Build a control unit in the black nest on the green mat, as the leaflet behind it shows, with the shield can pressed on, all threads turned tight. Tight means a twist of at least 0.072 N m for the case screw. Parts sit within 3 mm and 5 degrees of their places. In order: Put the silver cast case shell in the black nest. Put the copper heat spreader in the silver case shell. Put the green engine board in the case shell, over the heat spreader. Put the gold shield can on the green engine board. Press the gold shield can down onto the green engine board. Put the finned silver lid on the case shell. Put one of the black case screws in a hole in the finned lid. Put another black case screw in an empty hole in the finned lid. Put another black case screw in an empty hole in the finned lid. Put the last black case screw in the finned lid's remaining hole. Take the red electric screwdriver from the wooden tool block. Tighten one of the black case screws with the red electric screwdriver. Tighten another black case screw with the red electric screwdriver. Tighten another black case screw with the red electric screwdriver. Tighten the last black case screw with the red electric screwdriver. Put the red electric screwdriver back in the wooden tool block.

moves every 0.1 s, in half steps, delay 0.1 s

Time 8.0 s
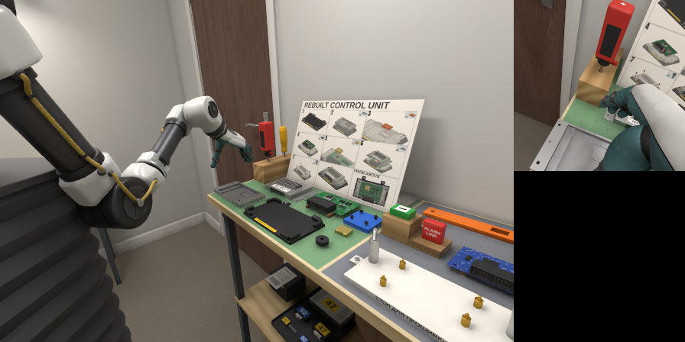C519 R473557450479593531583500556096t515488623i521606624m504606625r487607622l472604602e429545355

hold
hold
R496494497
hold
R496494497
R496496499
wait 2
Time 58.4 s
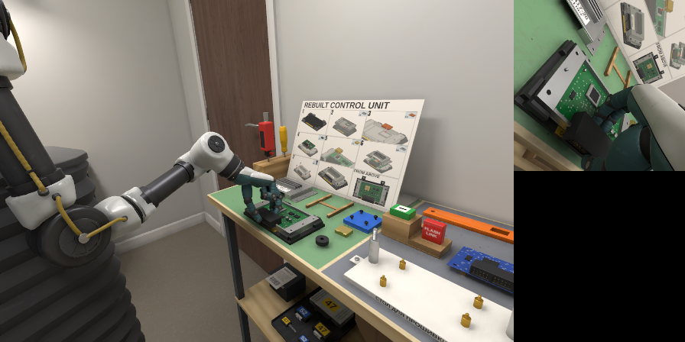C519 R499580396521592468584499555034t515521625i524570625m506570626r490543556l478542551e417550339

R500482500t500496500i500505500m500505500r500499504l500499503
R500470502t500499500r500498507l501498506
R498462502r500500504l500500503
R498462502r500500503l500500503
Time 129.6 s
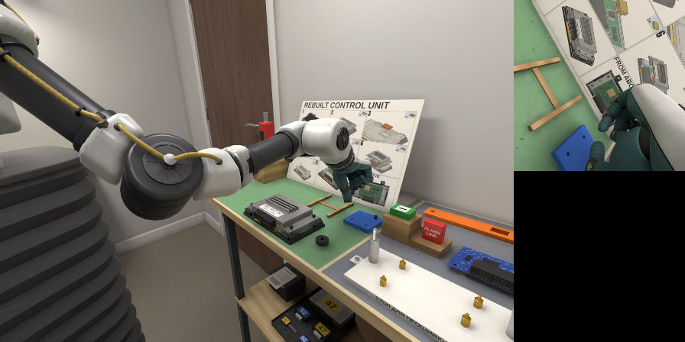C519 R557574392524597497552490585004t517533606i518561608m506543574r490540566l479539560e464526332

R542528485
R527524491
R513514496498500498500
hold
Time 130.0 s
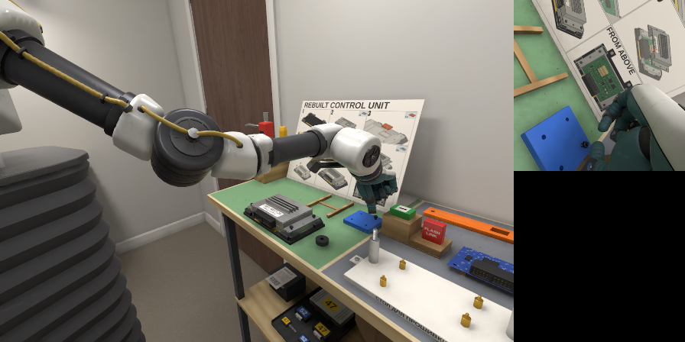C519 R568580388525597496551490585004t517533606i518561608m506543574r490540566l479539560e471519344

hold
hold
hold
hold
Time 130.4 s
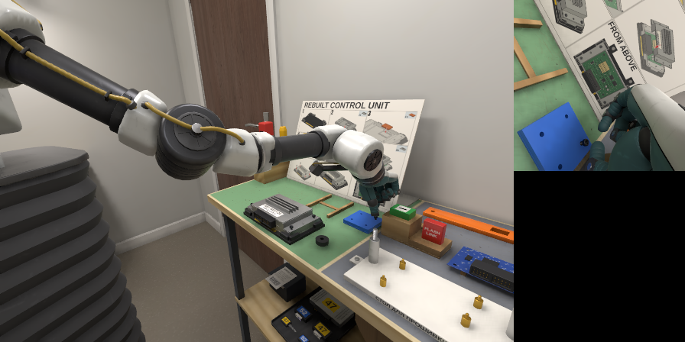C519 R568581388526597496551490585004t517533606i518561608m506543574r490540566l479539560e471519344

R492494499
hold
R492494499
hold
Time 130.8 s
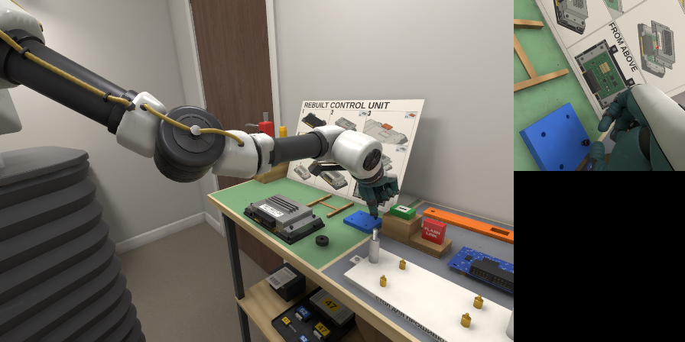C519 R568581388526597496551490585004t517533606i518561608m506543574r490540566l479539560e470519344

hold
R496494499
R496498499
R496506499
R496514499
R496514499502500500500
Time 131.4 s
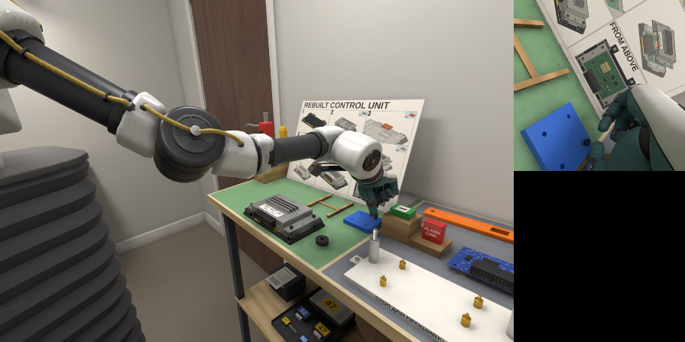C519 R568582388526597496551490585004t517533606i518561608m506543574r490540566l479539560e470519345

R496512499
R496510499
R494506501
R494500499
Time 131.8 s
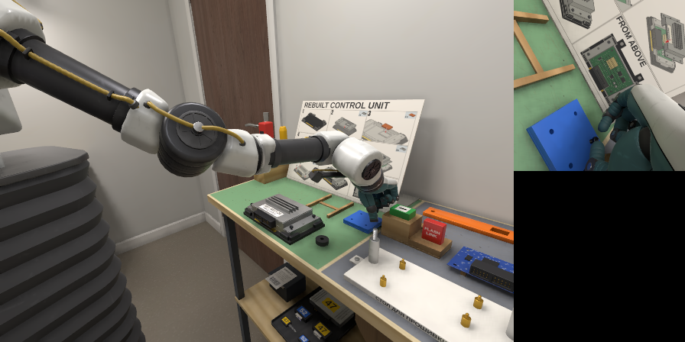C519 R568585388525597497551490585004t517533606i518561608m506543574r490540566l479539560e471518347

hold
Rt500505500i500495500
hold
Ri500495500
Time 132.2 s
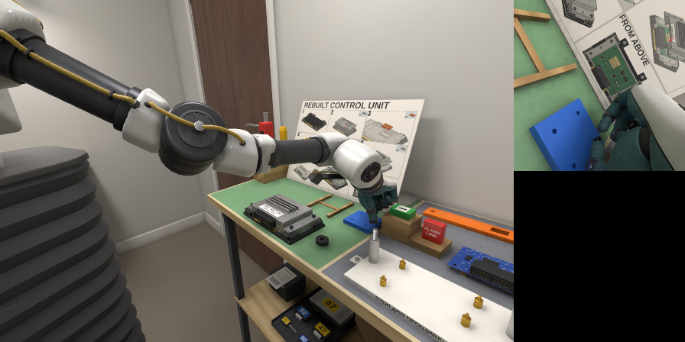C519 R568586388525597497551490585003t517534606i518560608m506543574r490540566l479539560e471518347

Ri501495500
Rt500497499i500499499
Rt501499498i501498498m500501498r500501498l500500498
Rm500500497r500500497
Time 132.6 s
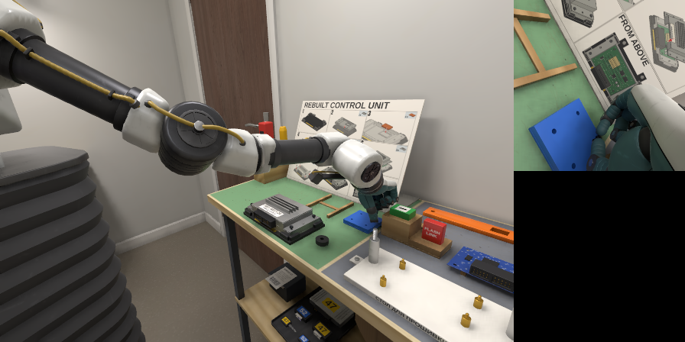C519 R568586388525597497551490585000t517535606i519556608m506543574r490540566l479539560e471518347

Rt500502499i500497499m500500497r500500497l500500497
Rm500500497r500500497
R494486499l500501498
R494478499m500500498r500501498
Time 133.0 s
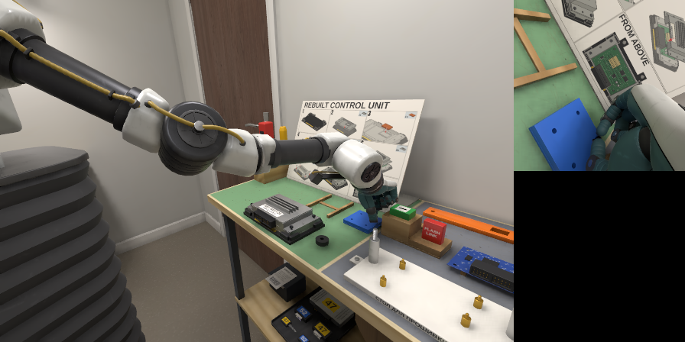C519 R568586388525597497551490585000t518535606i519555607m506544570r490540562l478539556e471518347

R496468499
R496468499
R496476499
hold
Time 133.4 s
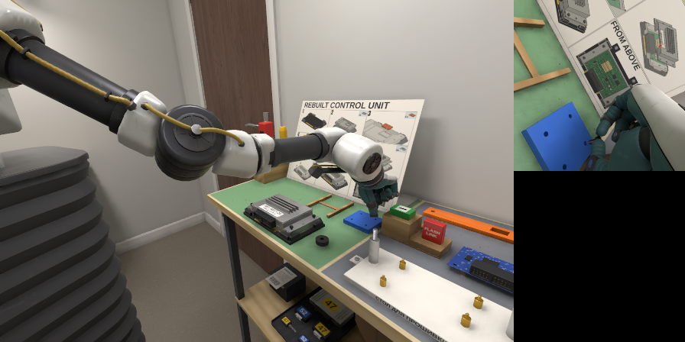C519 R568581388526597496551490585000t517535606i519555608m506543568r490541561l478540555e470519344

hold
hold
R489478505
R479460509500502498500
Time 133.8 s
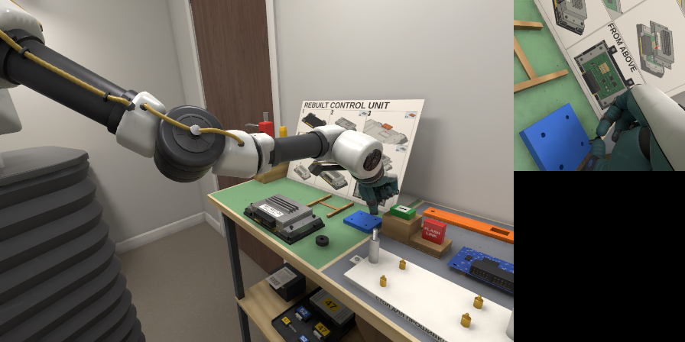C519 R568580388525597496551490585000t517535606i519555608m506543568r490541561l478540555e470519343

R455446522500506498500
R433444534500508500500
R411460549500510500500
R400482557500512500500
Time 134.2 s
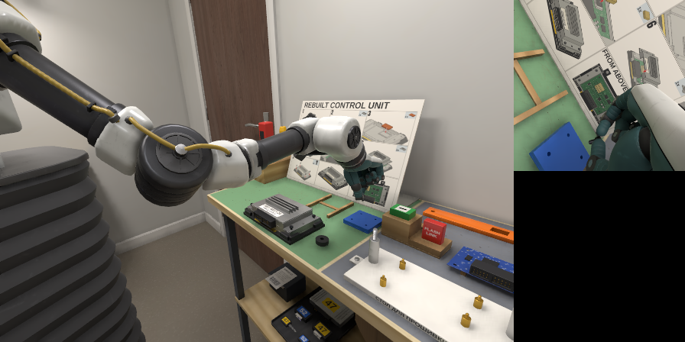C519 R557570394526596495555489583000t517535606i519555608m506543568r490541561l478540555e464527334

R393496563500514500500
R395498563500514500500
R393498563500512502500
R393498561500512502500
